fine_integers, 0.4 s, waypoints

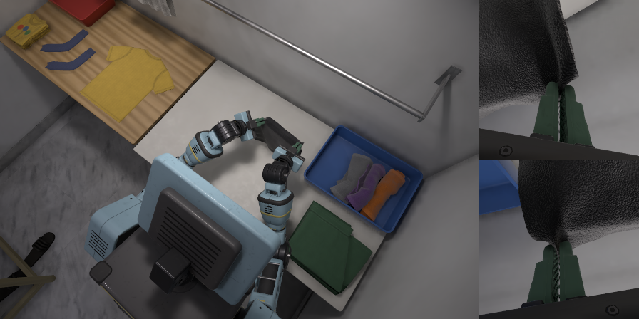R 677 -18 245, 87 2 -49, -3 100 -1, 4. L 681 169 245, 80 -23 -55, 52 72 46, 4. Base. Camera 218 -130 1267, 25 25 -94, 61 -79 -5
67727,-1836,24490,-388,20813,91,382,68141,16884,24482,8995,19627,1772,414,0,0,0

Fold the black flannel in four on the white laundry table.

62919,-1912,21824,-365,21218,3,380,63230,16906,21806,9063,20006,1578,390,13,-15,-6
